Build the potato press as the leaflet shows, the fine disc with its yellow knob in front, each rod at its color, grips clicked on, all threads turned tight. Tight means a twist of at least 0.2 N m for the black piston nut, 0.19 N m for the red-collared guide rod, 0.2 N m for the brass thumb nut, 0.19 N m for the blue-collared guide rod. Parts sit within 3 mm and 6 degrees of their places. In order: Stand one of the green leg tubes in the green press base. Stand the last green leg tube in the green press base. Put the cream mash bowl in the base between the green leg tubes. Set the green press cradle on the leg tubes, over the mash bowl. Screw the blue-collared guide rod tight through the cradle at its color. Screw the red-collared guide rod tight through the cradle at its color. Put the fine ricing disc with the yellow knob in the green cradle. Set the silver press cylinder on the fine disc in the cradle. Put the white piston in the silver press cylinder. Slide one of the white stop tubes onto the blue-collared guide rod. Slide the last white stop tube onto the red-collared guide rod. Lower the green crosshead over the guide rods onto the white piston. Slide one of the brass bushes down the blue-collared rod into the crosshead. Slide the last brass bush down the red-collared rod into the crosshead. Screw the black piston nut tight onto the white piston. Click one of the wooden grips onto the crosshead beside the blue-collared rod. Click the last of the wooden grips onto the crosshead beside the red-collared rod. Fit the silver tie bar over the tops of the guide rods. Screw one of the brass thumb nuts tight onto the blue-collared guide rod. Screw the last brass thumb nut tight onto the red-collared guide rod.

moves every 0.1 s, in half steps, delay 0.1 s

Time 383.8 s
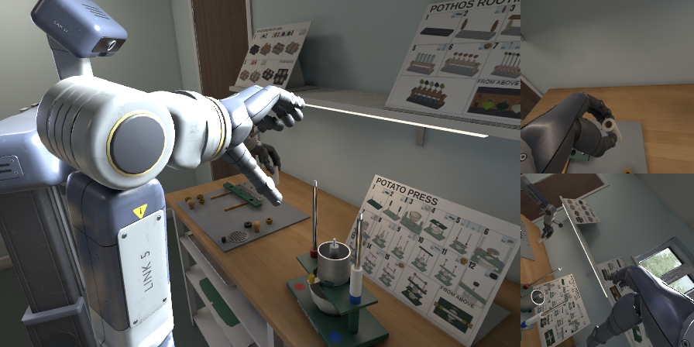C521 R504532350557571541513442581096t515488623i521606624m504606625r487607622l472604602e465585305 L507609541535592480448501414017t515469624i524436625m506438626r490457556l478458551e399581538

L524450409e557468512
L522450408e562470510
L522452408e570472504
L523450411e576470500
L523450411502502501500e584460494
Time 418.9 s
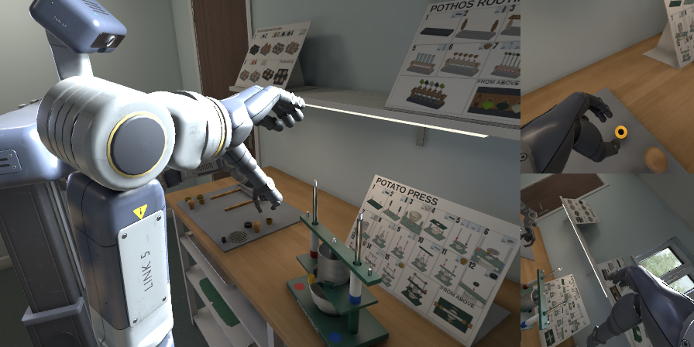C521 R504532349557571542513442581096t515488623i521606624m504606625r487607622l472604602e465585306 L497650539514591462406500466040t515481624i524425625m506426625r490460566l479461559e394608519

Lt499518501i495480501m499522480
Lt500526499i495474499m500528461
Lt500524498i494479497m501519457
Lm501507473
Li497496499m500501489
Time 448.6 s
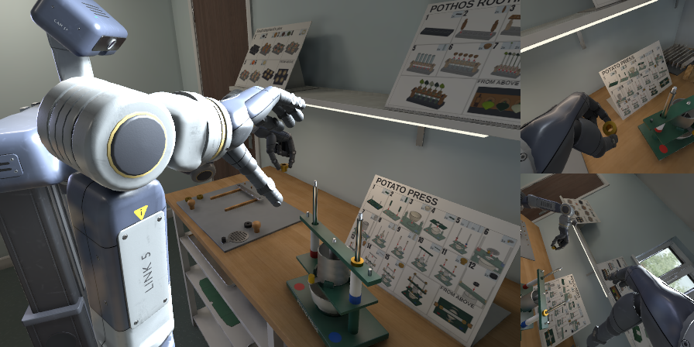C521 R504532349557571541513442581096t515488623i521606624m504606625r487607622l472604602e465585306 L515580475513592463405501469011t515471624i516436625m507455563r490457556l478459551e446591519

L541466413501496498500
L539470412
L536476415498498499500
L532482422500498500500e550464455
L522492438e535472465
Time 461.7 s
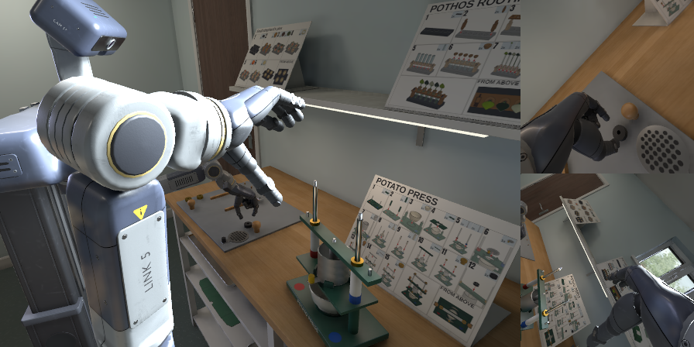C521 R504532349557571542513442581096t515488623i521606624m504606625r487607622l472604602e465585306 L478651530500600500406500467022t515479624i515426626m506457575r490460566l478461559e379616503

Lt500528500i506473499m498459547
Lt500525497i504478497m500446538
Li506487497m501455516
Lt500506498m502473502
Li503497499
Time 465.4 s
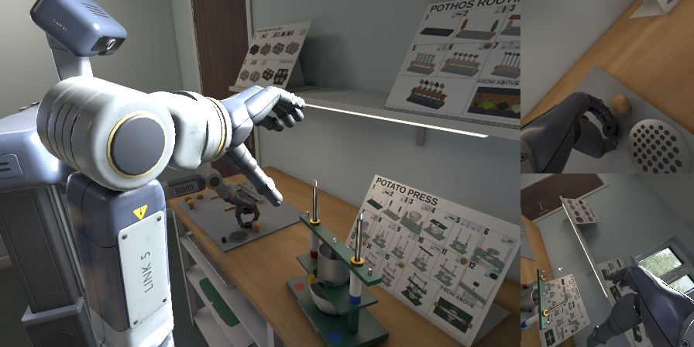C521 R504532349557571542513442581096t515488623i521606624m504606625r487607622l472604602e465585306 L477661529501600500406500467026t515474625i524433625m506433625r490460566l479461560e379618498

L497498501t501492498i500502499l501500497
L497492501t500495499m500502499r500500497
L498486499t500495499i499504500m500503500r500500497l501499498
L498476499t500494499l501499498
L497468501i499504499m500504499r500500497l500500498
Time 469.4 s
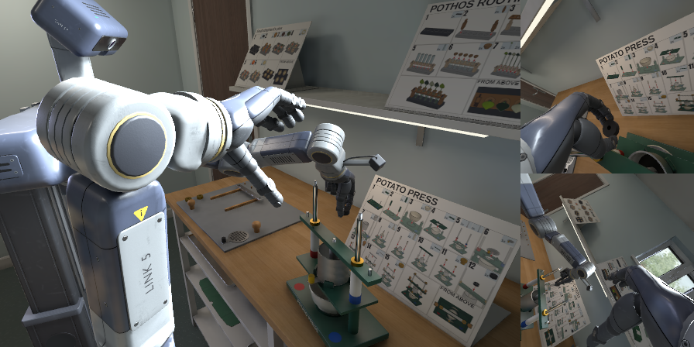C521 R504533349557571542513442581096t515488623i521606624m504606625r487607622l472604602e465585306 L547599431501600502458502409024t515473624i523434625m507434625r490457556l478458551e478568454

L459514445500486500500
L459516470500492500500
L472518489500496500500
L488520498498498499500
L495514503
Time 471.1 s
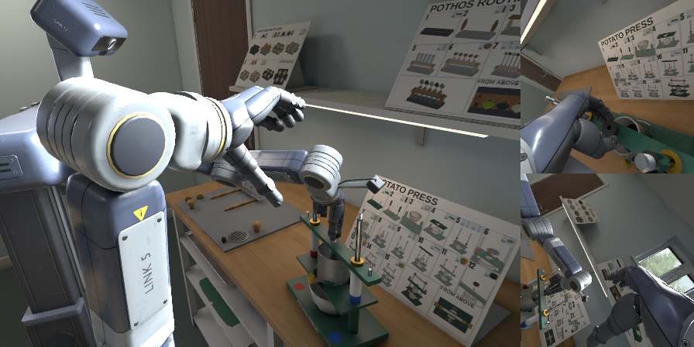C521 R504533349557571542513442581096t515488623i521606624m504606625r487607622l472604602e465585306 L539606420501600501467501406024t515473624i523434625m507434625r490457556l478458551e475572448

L496508501
L497506501
L497504501
L496504501
hold
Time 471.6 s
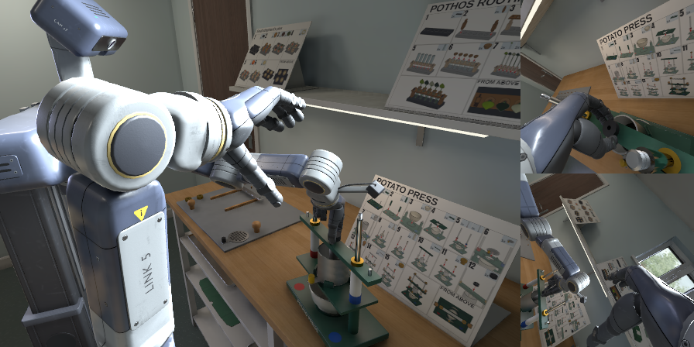C521 R504533349557571542513442581096t515488623i521606624m504606625r487607622l472604602e465585306 L539608420501600501467502406024t515473624i523434625m507435625r490457556l478458551e475573448

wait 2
Lt502483496i499509498m499508497
Lt503476492i499512496m499512495
hold
L497504503t503477493
L497504503500518500500t503478493i498511497m500511496e503508522
L497504503500552500500t503479493m500510496
L497504503499576502500t502480494i498510497m500509497
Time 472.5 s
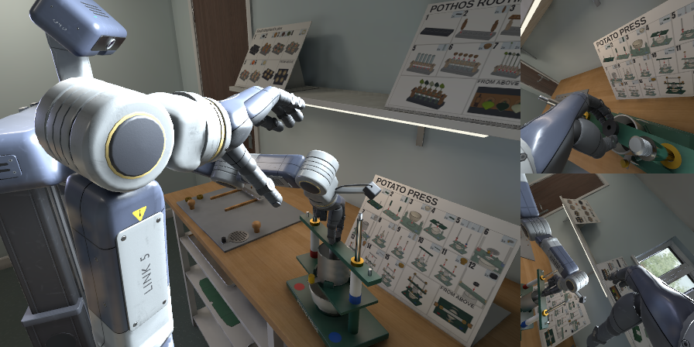C521 R504532349557571542513442580096t515488623i521606624m504606625r487607622l472604602e465585306 L539608420501600501451502413022t516472624i524434625m506435624r490457556l478458551e476576455

L497504503499594502500t501481494e496540596
L499504504500608500500t501482495
L497504503500616500500m499508497
L497504503500618500500i499510498e476528599
L497504503500612500500
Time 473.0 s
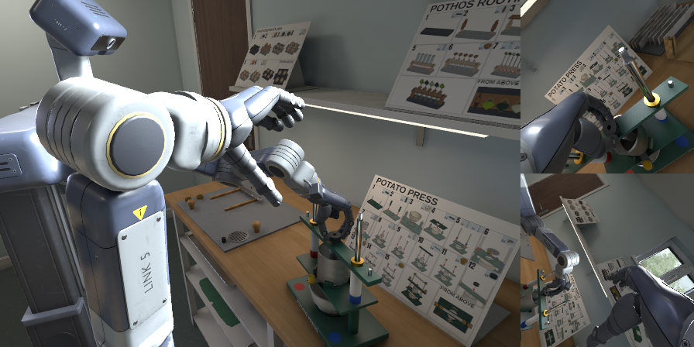C521 R504533349557571542513442581096t515488623i521606624m504606625r487607622l472604602e465585306 L539608420501600501400501495022t516472624i523434625m506435624r490457556l478458551e472585482

L497504503499606502500
L497502501498564499500t500490498i499506499m500505499
L497500501498482499500t500499500i500501500m500501500
L496498501499422502500t500501500i500499500m500499500e516488463
L494498500499396502500t501502500i500497500m500497500
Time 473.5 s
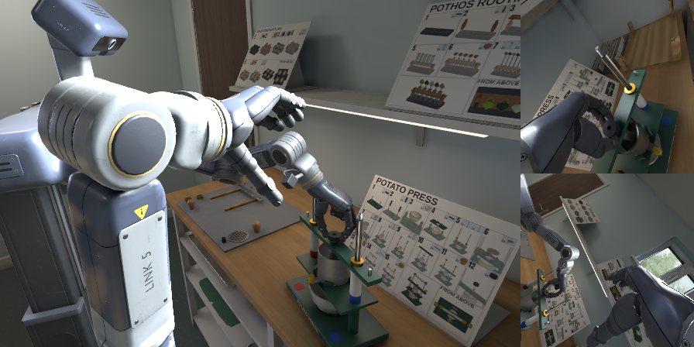C521 R504532349557571542513442581096t515488623i521606624m504606625r487607622l472604602e465585306 L539608421500600500401500515025t515474624i524433626m506434625r490457556l478458551e471586485

L496498501500386500500t501499499i500500499m500501499
L498496499502382501500t501500500i500500499m500500499e524466396
L497496501502384501500t501501500i500499500m500498500
L496496501503396499500
L496496501503408499500
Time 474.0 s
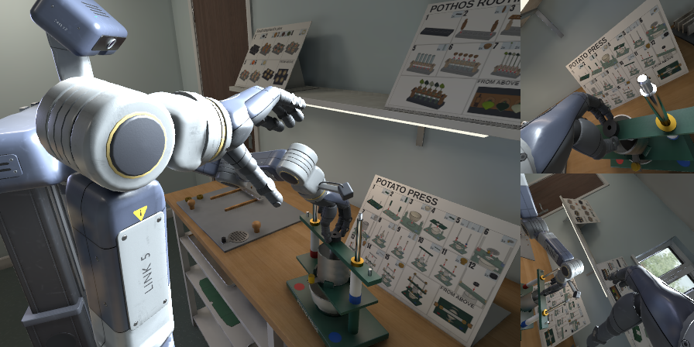C521 R504533349557571542513442581096t515488623i521606624m504606625r487607622l472604602e465585306 L539608420500600500439499421029t516476624i524431625m506432625r490457556l478458551e476578459

L495496503502430501500t499496500i500504500m501503501r500503510l501503509
L493498502502466501500t499494499i499502500m501501500
L495498503501490498500t501479494i499510498m500509497r500501506l500501505
Lt503467486i498517494m499515493r500499498l500499498
L497500503t504467486i498519494m499516493r500500497
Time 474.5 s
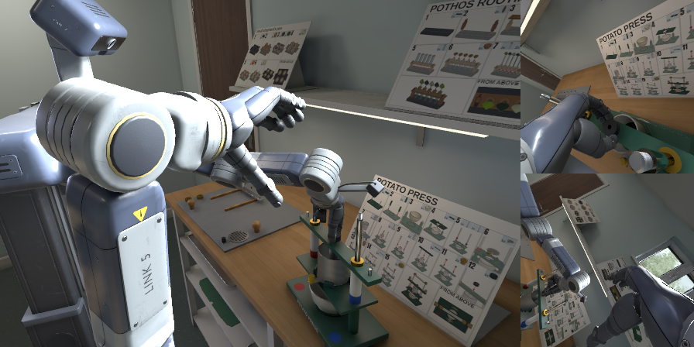C521 R504532349557571542513442581096t515488623i521606624m504606625r487607622l472604602e465585306 L538608420500600500468500405022t515470623i524433625m506435624r490459564l478460558e475572449

L497502503t503473490i498516495m500512495r500500497
L497504501500518500500t503480494i498512497m500508497r500500497l501499498
L499504502499552502500l501499498e503528556
L499504504499578502500t503481494i498510497r500499497l500499498
L497504503500594500500t502483495m500507498l500500498e498538596
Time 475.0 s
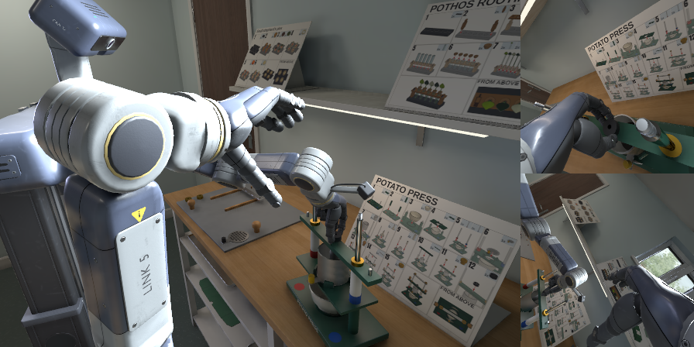C521 R504533349557571542513442581096t515488623i521606624m504606625r487607622l472604602e465585306 L539608420500600500444500417022t515471624i524433625m506435624r490459560l479459554e476575455

L497504501500608500500t502485496m500505499r500499497l500500498
L497504501499616502500t502484495l500499498
L496504499499618502500t502483495m500506498e475528595
L496504499499616502500t502482495r499499499
L496504499500610500500t502481494i498511497m500507497
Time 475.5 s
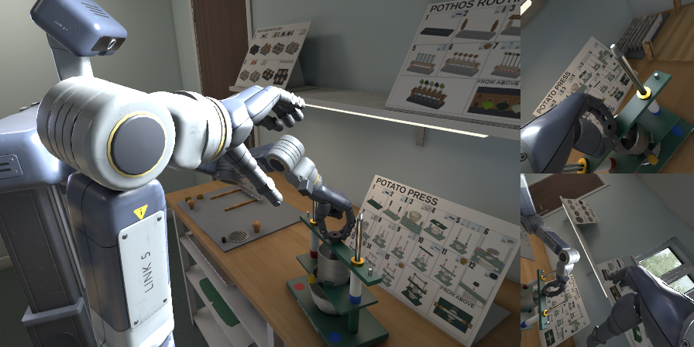C521 R504532349557571542513442581096t515488623i521606624m504606625r487607622l472604602e465585306 L539608421499600501401499516022t516471624i524433625m506435624r490458556l478458551e472585485

L496502499498560499500t501490498i499506499m500503499
L494498498498474499500t500501500i501500500m500500501r501501500e504496493
L494498498498414499500t500502500i500499500m500498500
L494498498500390500500t500502500i500497500m500497500
L496498499500384500500t501499500i500499500m500500499e525474411
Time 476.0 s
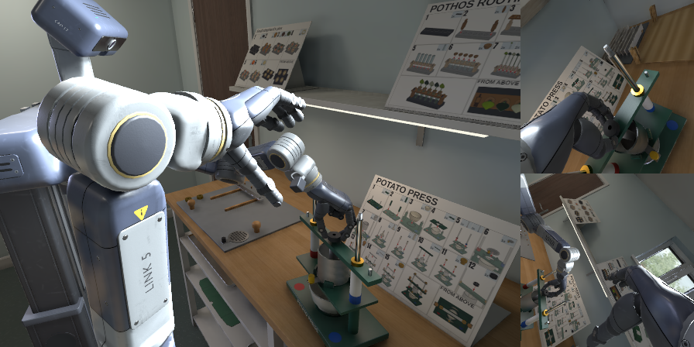C521 R504533349557571542513442581096t515488623i521606624m504606625r487607622l472604602e465585306 L538608420499600500401499489027t515474624i524431625m506433625r491458556l478458551e473584480

L498498499501382498500t501500500i500499500m500499500
L497498501503386499500m500499500
L495496503503398499500t501501499i500501500m500499500
L495496503503408499500t501500500m500500501r500501505l500502504
L496498501503436499500t500500501i500504500m500503500r499501510l501503508
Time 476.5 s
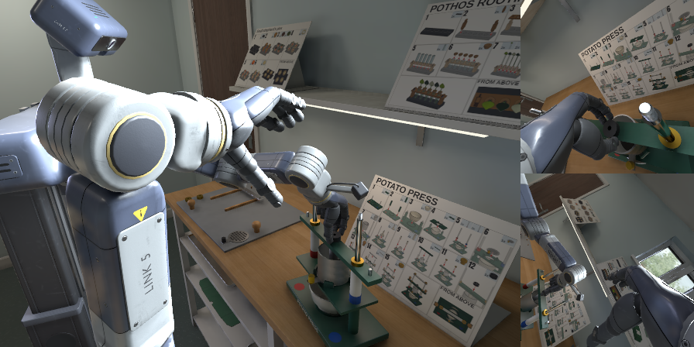C521 R504533349557571542513442581096t515488623i521606624m504606625r487607622l472604602e465585306 L539607420499600500457500410030t516476624i524431625m506432625r491459557l478459552e476574453

L494498500500474500500t500498500i499500500m501500500
L495498503500496500500t501486497i499506499m500505498r499500503l500500503
Lt502472490i498513496m499512495r500500498l500499498
Lt504463483i498520493m499518492
Lt503465485r500500497l501499498
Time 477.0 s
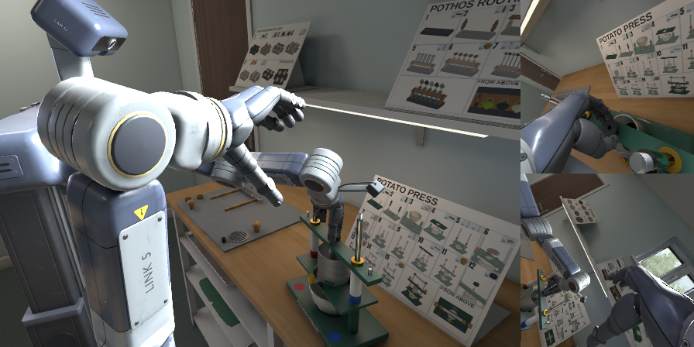C521 R504532349557571542513442581096t515488623i521606624m504606625r487607622l472604602e465585306 L538608420499600500467500406022t516471623i524433625m506435624r490460563l479460557e475572449

L497500501m500516494r500500497l501499498
L497504503t503469487i497518494m500515494l500499498
L497504503498526499500t502472489i497515495m500512495r500500497l500500498e504514533
L499504504498562499500t502477492i497512496m500510496l500500498
L499504504499584502500t501482495i498510498m500507498r500499497l500499498
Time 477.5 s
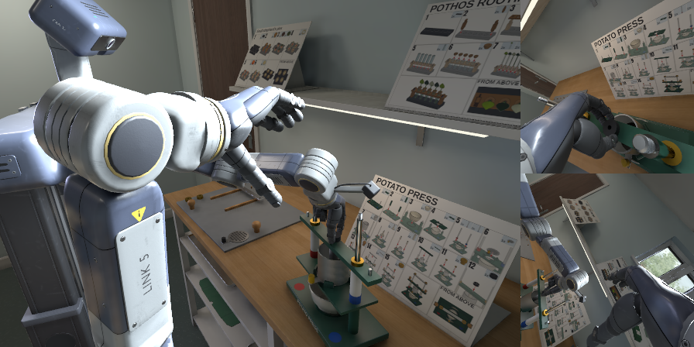C521 R504532349557571542513442580096t515488623i521606624m504606625r487607622l472604602e465585306 L538608420500600500454500411022t515471624i525433625m506435624r490460560l479459554e476573452

L497504503499600502500t501485496i498509498m500506498l500499498e495538597
L497504503499612502500t501486496r500499498l500499498
L496506501499616502500t501487497i498508498m500505499r500499498
L496504501500616500500t501486496e475526591
L496504501498614499500t502482495i498510497m500507498r500498499
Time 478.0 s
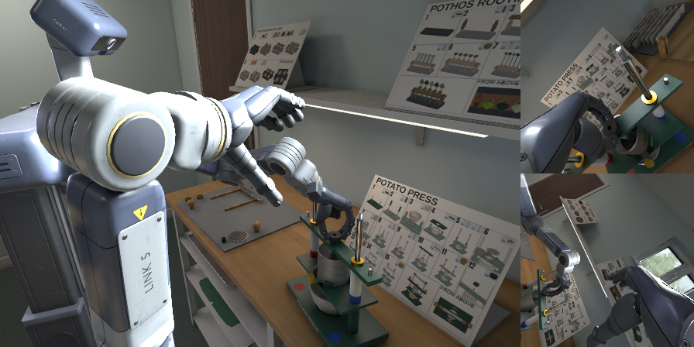C521 R504532349557571542513442581096t515488623i521606624m504606625r487607622l472604602e465585306 L539608420499600501400500490023t515472624i524433625m506435624r490458556l478458551e474583478

L496504501497604501500t501484496i499509498m500506498
L496502501498536499500t500493498i500504499m500503499r499500500
L496500501500450500500t500501500i500499500m500499500r500501500e508494482
L494498500500404500500t500502500i500498500m500498500
L496498499500388500500t501500500i500499500m500499500
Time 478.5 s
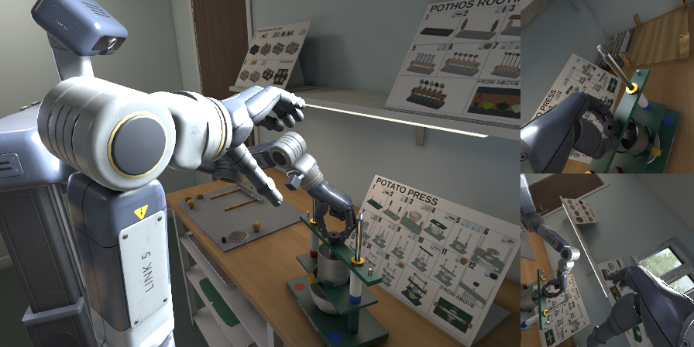C521 R504533349557571542513442581096t515488623i521606624m504606625r487607622l472604602e465585306 L539608421499600501400499505026t514474624i524432625m506434625r490458556l478458551e472584484

L496498499500382500500t501501500i500499500m500499500e525472405
L496496501501382498500t501502500i500498500m500498500
L497496501503390499500i500499500m500498500
L496498501503400499500
L494498500503414499500t500496500i500504500m500503500r500502510l501503509
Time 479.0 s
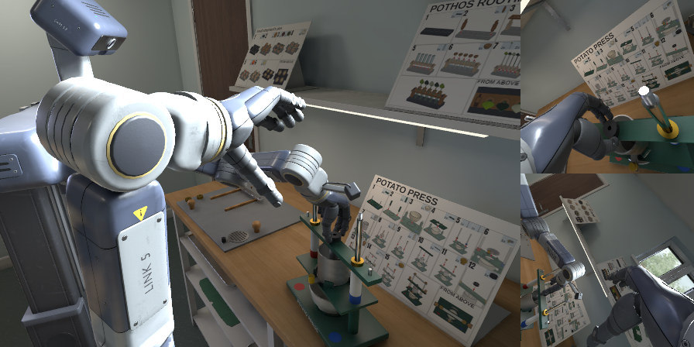C521 R504533349557571542513442581096t515488623i521606624m504606625r487607622l472604602e465585306 L539608420499600500447499416031t515476624i524430625m506431625r490458556l478458551e476576456

L493498502502448501500i500505500
Lt500496500
Lt501491498i499504499m500503499r500500502l500500501
Lt502477492i498510496m500509496r500499498l500500498
Lt503467487i498515495m499514494r500500497
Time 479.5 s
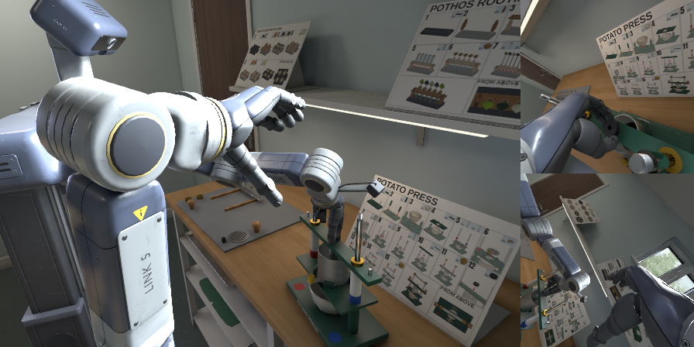C521 R504532349557571542513442581096t515488623i521606624m504606625r487607622l472604602e465585306 L538608420499600500467500406023t515472624i524433625m506435624r490460565l479461559e475572449

L497498501501500498500t503471489m499512495r500500497l501500497
L497500501t503471489i498517495m499513495r500500497
L497504501498506499500t504472489i497516495r500500497l501499497
L497504503498536499500t503475491i497514496m500511496r500500497e507518542
L497502503500570500500t503478493i498512497m500509497r500500497l500500498
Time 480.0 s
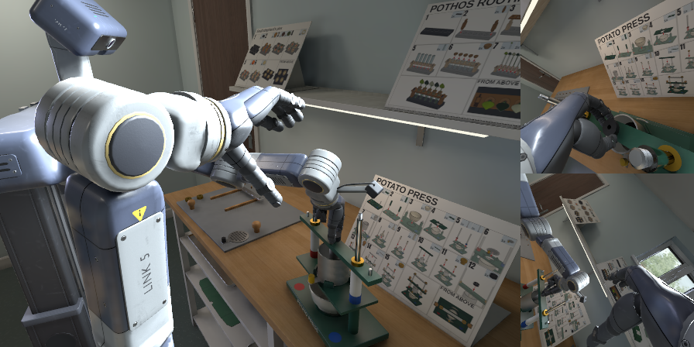C521 R504533349557571542513442581096t515488623i521606624m504606625r487607622l472604602e465585306 L539608420500600500456500410022t515471624i523433625m505436624r491460560l479460555e476574453

L497504503499590502500t502482495i499510498m501507498l500500498
L497504503499604502500t501484495m501506498r499499498l500500498
L497504501499612502500t500485496i499509498m500505499l500499498e485532603
L496504499499616502500t500487497i499508498m500504499r500499498
L496504499500616500500r500499499l500499499
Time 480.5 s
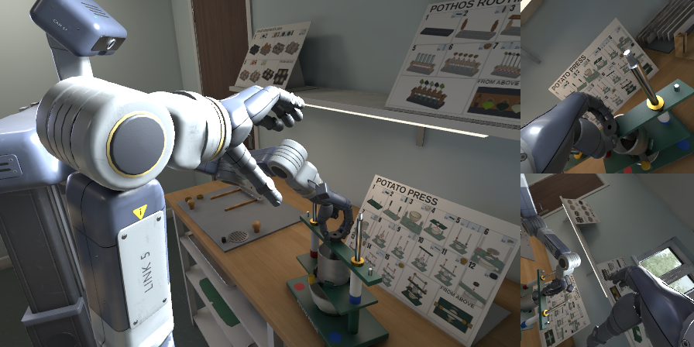C521 R504532349557571542513442581096t515488623i521606624m504606625r487607622l472604602e465585306 L539608421499600501401499486023t515472624i524433626m506435625r490459557l479460552e473583480

L496504499498612499500r500499499l500499499
L496504501497600501500t501487497r500499499e484506548
L496502501498558499500
L496502499498520499500t501488497i499507498r500499499
Lm500504499
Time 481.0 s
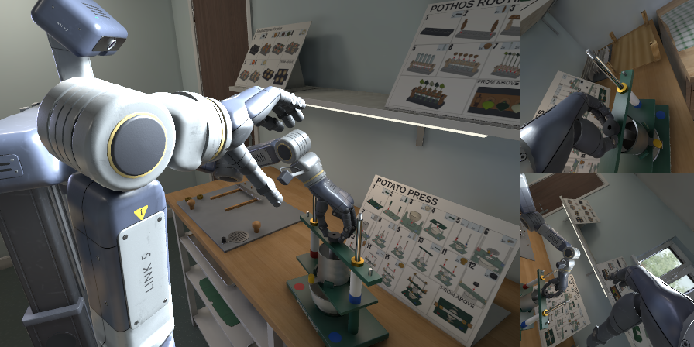C521 R504533349557571542513442581096t515488623i521606624m504606625r487607622l472604602e465585306 L539608421500600501414500552023t515472624i524433625m506435625r490458556l478459551e470585490

Lt500489497
L496502501500490500500t500492498i499504499m500502499
L496500501500450500500t500498500i500501500m500501500
L496498501501412503500t501501500i500499500m500499500
L496498499500394500500t501502500i500498500m500498500
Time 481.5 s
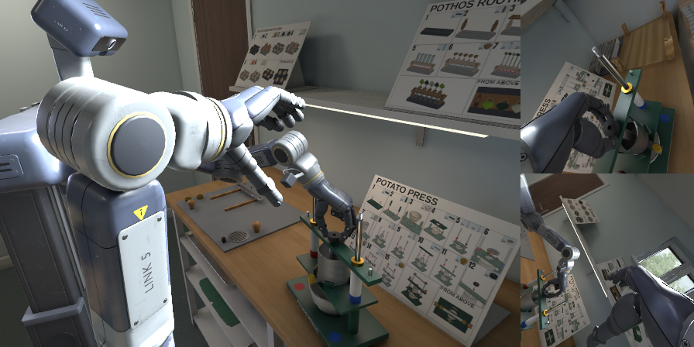C521 R504532349557571542513442581096t515488623i521606624m504606625r487607622l472604602e465585306 L539608421499600500402499519025t514473625i524433625m506434625r490457556l478459551e471585486

L496498499501386498500t501500500i499500500m500500499e526474420
L496498501503382499500t501501500i500499500m500499500
L497496501503382499500t501502500i500498500m500498500
L496496501501392498500i500497500
L496498501500404500500i500499500m500498500
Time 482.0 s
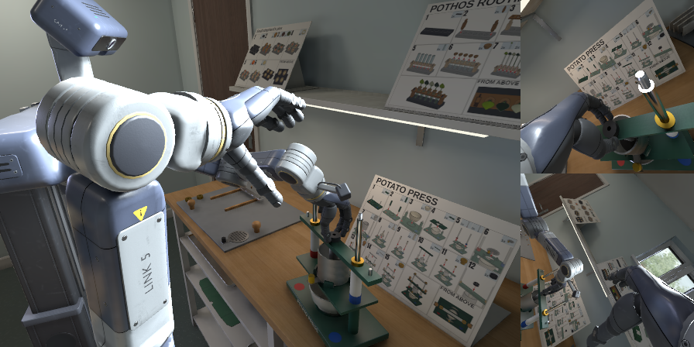C521 R504533349557571542513442581096t515488623i521606624m504606625r487607622l472604602e465585306 L539608420500600500436500423031t515476624i524430625m506431625r490457556l478459551e476578461

L494498500502424501500t500498500i500503500m500501501r500503510l501502509
L494498500502460501500t501490498i500505499m500503499r500502510l501502508
L495498503t500498500i500502500m500501500l500502507
Lt500494499i500503499m500503499
L497498503501500498500t501482495i499510498m500509497r500500498l500500499
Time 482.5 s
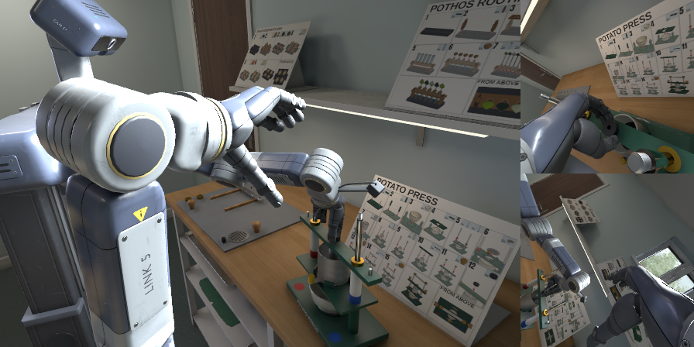C521 R504532349557571542513442581096t515488623i521606624m504606625r487607622l472604602e465585306 L538608420499600500467500406027t515474624i524432625m506432625r490459565l479461559e476572449

Lt503469488i498516495m499515494r500500497l501500497
Lt503466486i498517495m499516494
L497502503r500500497l501499497
L497504503500514500500t503470488r500500497e503504516
L497504503500546500500t502472489i497514496m500514495l500500498
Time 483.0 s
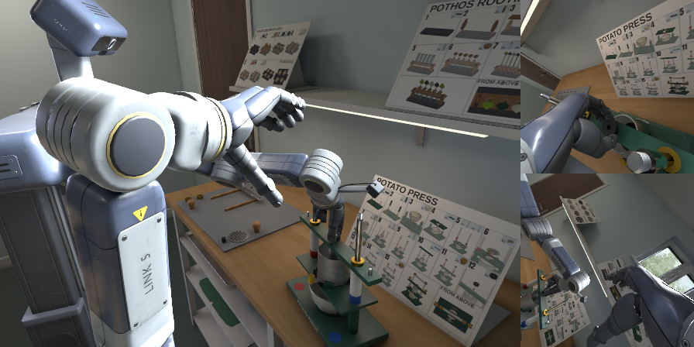C521 R504532349557571542513442581096t515488623i521606624m504606625r487607622l472604602e465585306 L539608420500600501463501407022t516471624i524434625m505434625r490459561l479460555e476573451

L496504505499572502500t502476491i498512496m500511496r500500497l500500498
L496504505499590502500t501480494i498510497m500509497l500500498
L497504503499606502500t501483495i499508498m500508498r500499497l500499498e492536603
L497504501499614502500t500485496i499507498m501507498l500499498
L497504501499618502500t500486496m501506498
